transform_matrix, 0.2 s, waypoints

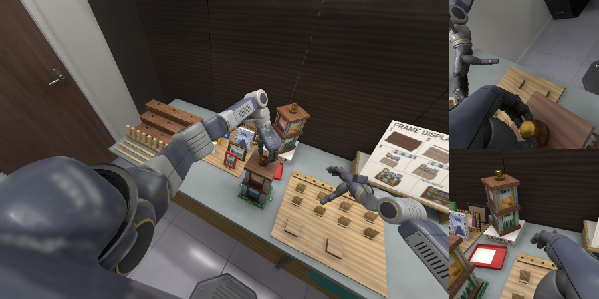R 584 -118 286, -1 58 -81, 100 2 0, 96, tips 15 -31 112, 21 124 112, 4 125 113, -13 125 109, -29 120 90. L 587 124 303, 0 0 -100, 42 91 0, 20, tips 16 -29 124, 25 -65 125, 6 -63 125, -10 -43 55, -22 -42 51. Base. Head 30 48. Camera 104 38 874, 57 33 -75, 50 -87 0
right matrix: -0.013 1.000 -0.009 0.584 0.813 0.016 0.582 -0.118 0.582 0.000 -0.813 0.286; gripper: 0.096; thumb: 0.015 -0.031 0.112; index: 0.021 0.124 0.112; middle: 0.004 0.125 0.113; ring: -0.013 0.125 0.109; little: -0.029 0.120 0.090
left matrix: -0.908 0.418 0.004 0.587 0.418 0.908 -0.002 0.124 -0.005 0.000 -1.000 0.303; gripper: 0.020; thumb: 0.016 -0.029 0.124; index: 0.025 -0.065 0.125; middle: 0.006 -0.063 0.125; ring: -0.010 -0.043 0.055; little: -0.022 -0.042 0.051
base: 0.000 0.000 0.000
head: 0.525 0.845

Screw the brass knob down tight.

right matrix: -0.013 1.000 -0.009 0.584 0.814 0.015 0.581 -0.118 0.581 0.000 -0.814 0.286; thumb: 0.015 -0.031 0.111; index: 0.021 0.124 0.111; middle: 0.004 0.125 0.112; little: -0.029 0.121 0.089
left matrix: -0.904 0.427 0.002 0.586 0.427 0.904 0.004 0.126 0.000 0.005 -1.000 0.303; gripper: 0.007; thumb: 0.017 -0.029 0.124; index: 0.024 -0.066 0.125; ring: -0.010 -0.043 0.056
